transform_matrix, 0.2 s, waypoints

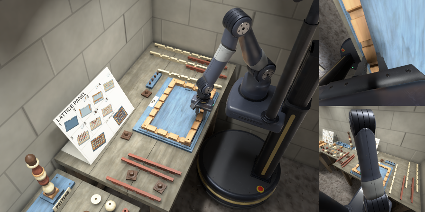R 278 229 56, 0 0 -100, 100 -1 0, 29. Base. Camera 35 1237 1227, 30 -61 -73, -90 -43 -1
matrix: 0.005 1.000 -0.004 0.278 1.000 -0.005 -0.001 0.229 -0.001 -0.004 -1.000 0.056; gripper: 0.029
base: 0.000 0.000 0.000

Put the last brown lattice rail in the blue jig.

matrix: 0.005 1.000 -0.003 0.279 1.000 -0.005 -0.002 0.229 -0.002 -0.003 -1.000 0.051; gripper: 0.000
